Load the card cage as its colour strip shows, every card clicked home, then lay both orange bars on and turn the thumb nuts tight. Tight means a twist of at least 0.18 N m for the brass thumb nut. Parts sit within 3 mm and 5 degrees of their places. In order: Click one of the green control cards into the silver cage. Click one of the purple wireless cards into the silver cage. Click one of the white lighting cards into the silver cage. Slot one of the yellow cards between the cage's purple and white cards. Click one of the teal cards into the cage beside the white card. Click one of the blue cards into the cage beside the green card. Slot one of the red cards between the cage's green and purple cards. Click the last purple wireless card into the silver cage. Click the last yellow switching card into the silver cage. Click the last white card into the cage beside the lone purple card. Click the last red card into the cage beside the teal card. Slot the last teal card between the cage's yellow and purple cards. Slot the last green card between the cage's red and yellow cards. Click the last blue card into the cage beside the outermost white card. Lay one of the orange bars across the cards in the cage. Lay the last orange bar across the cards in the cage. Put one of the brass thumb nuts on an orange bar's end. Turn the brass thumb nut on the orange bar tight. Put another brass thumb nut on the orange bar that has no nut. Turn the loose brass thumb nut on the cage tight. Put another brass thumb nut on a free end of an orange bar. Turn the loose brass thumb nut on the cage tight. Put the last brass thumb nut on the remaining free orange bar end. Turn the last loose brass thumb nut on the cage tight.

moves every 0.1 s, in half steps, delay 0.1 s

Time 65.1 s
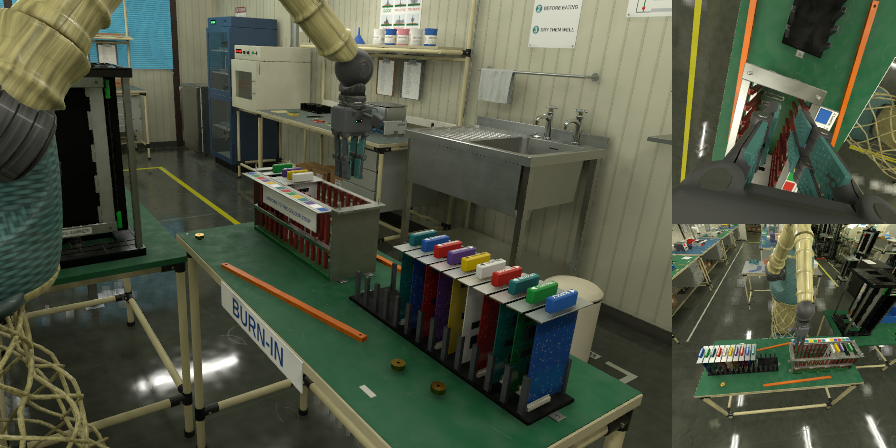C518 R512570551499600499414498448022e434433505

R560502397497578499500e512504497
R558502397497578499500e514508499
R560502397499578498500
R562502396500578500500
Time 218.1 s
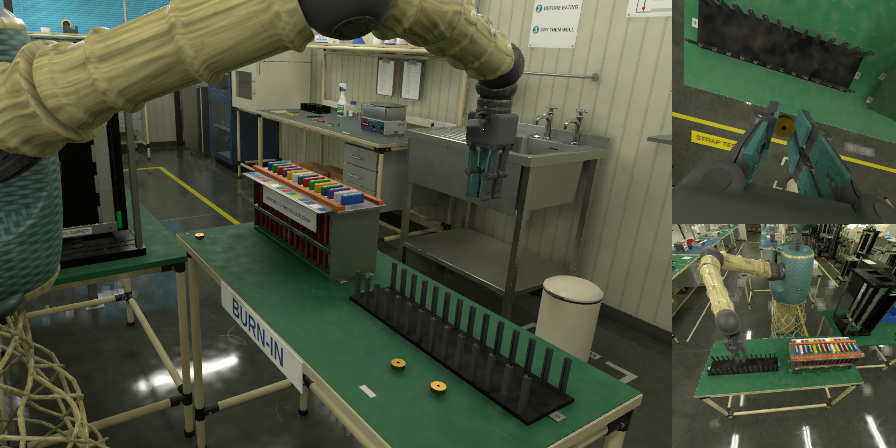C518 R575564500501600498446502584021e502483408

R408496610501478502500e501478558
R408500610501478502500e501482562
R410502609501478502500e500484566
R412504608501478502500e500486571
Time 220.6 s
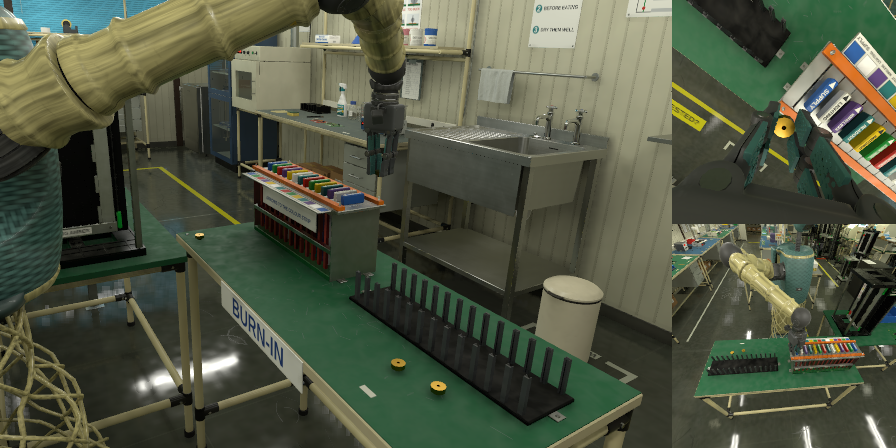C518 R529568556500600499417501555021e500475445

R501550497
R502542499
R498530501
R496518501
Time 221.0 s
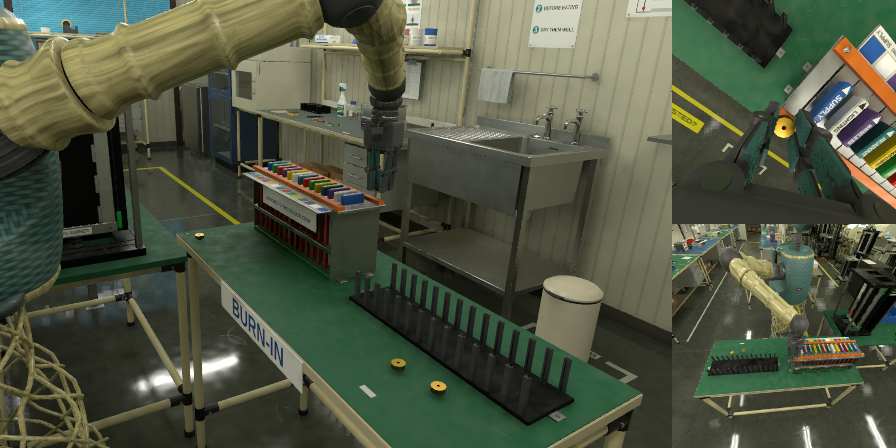C518 R529578555500600498417501555021e502479446

R498512501
R500510500
R500510500
R498508501
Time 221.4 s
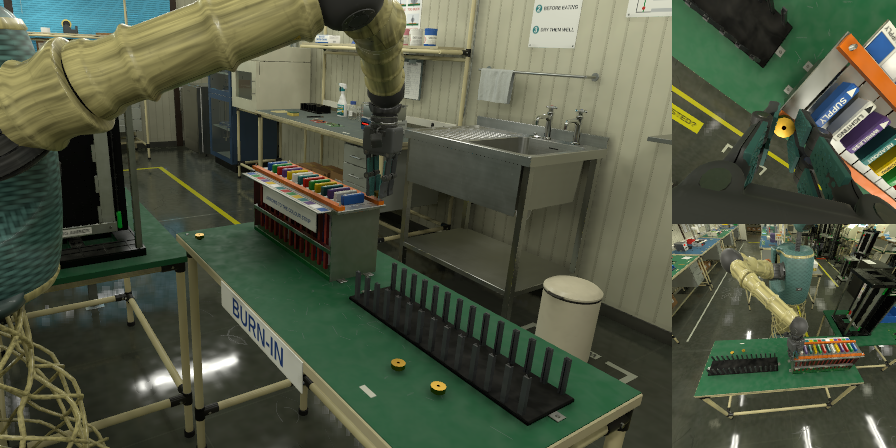C518 R529581556500600499417501555021e502480447

R498504501
hold
hold
R500502500500524500500
R500502500500552500500e495490504
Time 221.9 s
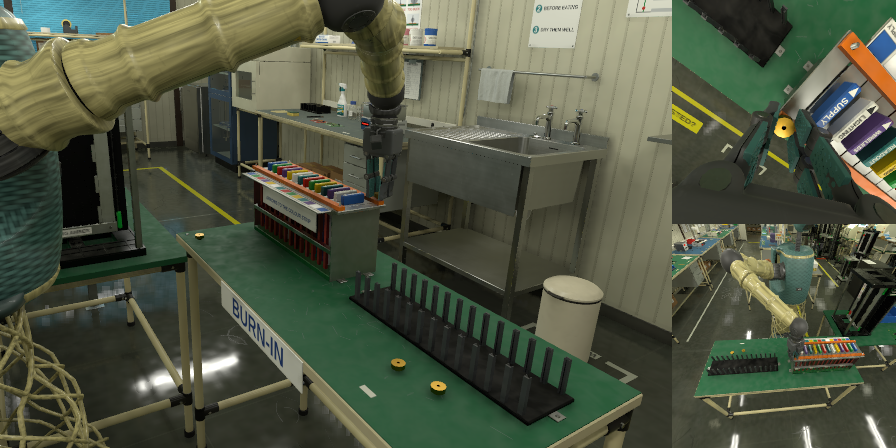C518 R529582556500600499417501555021e502480447

R498502501500578500500
R498502501500598500500
R498502501500608500500e483470517
R498502501500610500500
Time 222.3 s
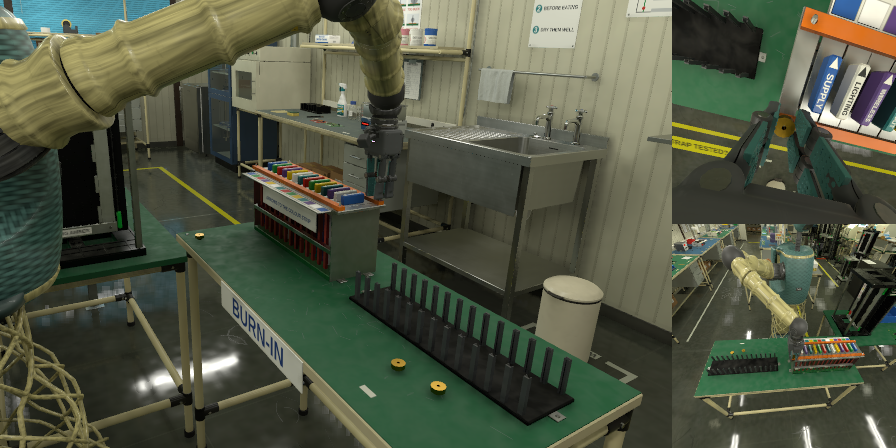C518 R529582556500600499448501585021e500476449

R498502501500612500500
R498502501500610500500e478466526
R498502501499610498500
R498502501500612500500e474464532
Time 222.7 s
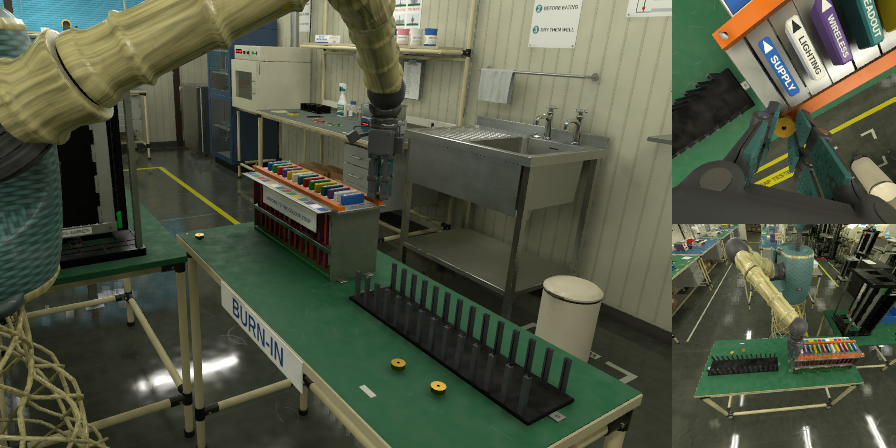C518 R529582556500600499527501596021e496469454

R498502501500614500500
R499502503500616500500e466462539
R499502503500616500500
R499502503500616500500e461462548
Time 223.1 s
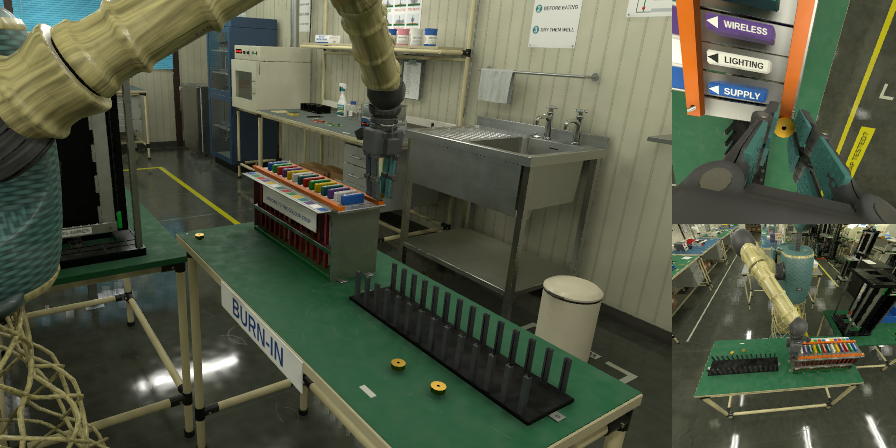C518 R529582556500600499590501544021e490461461

R499504503500616500500
R499504503500616500500e457468554
R499504503498618501500
R499504503500616500500
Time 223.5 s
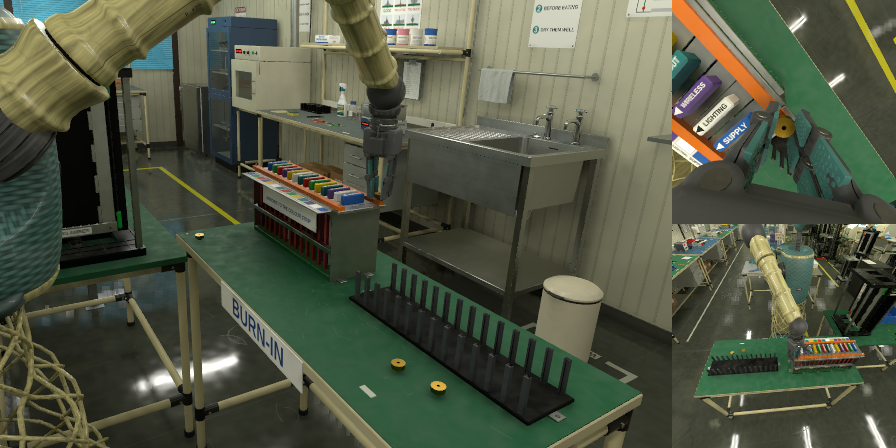C518 R529582555500600499587500450021e481453471

R497504503500616500500e451476560
R497504503500616500500
R497504503500618500500
R497504503500618500500e447490566
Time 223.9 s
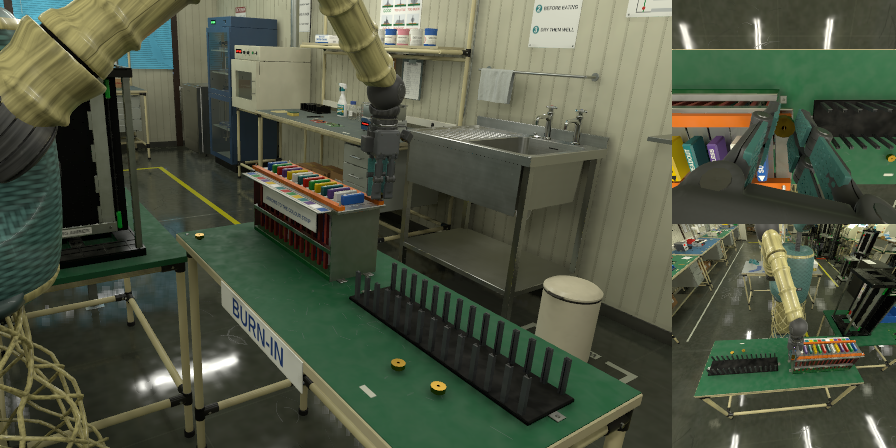C518 R529582555500600499518499402021e470447484

R497504503500614500500
R497504503500616500500
R497504503500618500500e446502569
R498506505500616500500
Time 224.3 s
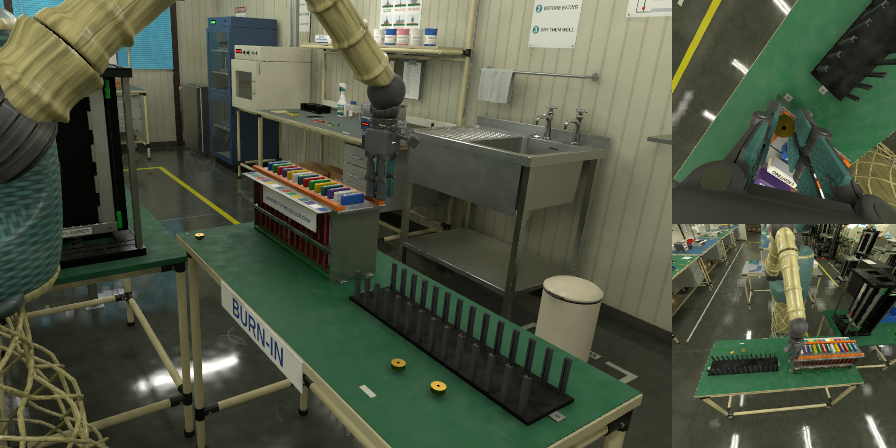C518 R529582555499600499436499424021e458445497

R498506505500618500500
R498506505500616500500
R498506505500608500500e453518560
R498506505500598500500
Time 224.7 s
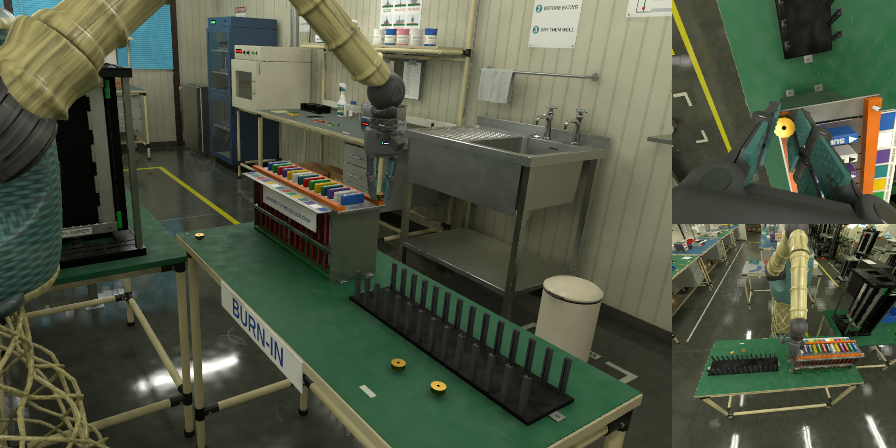C518 R529582555499600499400499500021e447447511

R498506505500580500500
R498506505500558500500
R498506505500536500500
hold
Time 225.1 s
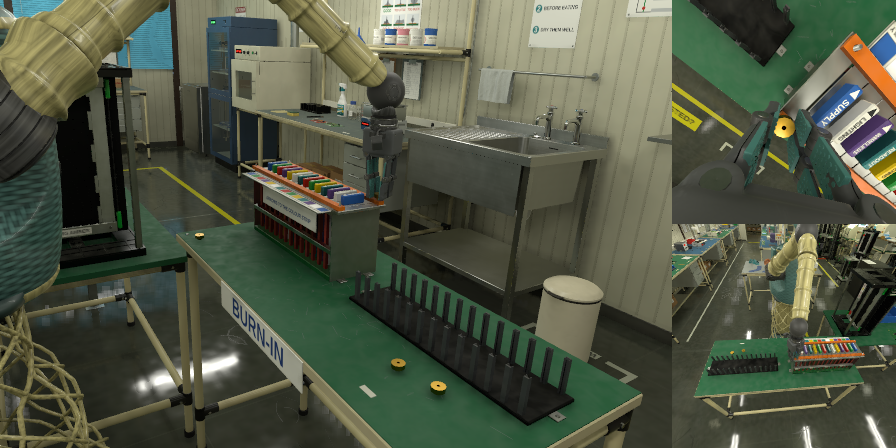C518 R529581555500600499418501557021e439451520

R498506505500502500500
hold
hold
R498506505500498500511
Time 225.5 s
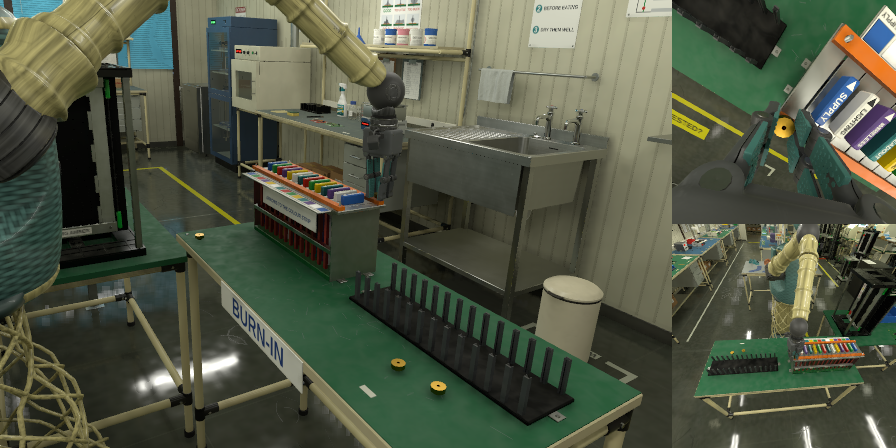C518 R529581555500600499422501563021e438452522

hold
hold
hold
R497494499500486500500
